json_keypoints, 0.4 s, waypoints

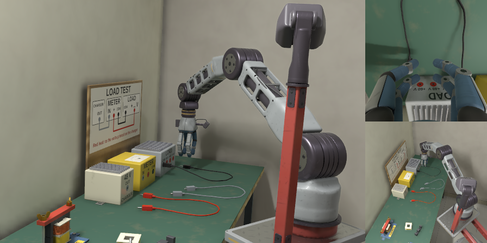R 1000 -123 84, -2 -1 -100, -58 82 1, 28, tips 19 -22 147, 18 22 147, -18 22 147, -18 -22 147. Base. Camera -388 990 492, 78 -61 -16, -61 -79 6
{"arm": {"points": [1002.0, -122.6, 203.7, 1013.7, -142.9, 83.5, 986.0, -103.5, 83.8], "thumb": [18.5, -22.2, 146.8], "index": [18.4, 22.0, 146.7], "middle": [-18.4, 22.2, 146.5], "ring": [-18.4, -21.8, 146.7]}, "base": [0.0, 0.0, 0.000]}

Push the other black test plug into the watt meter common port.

{"arm": {"points": [1019.0, -172.7, 183.2, 1032.4, -191.9, 63.1, 1006.2, -151.5, 63.3], "thumb": [18.5, -22.8, 146.1], "index": [18.4, 22.0, 147.1], "middle": [-18.4, 22.0, 146.5], "ring": [-18.4, -21.8, 147.1]}}
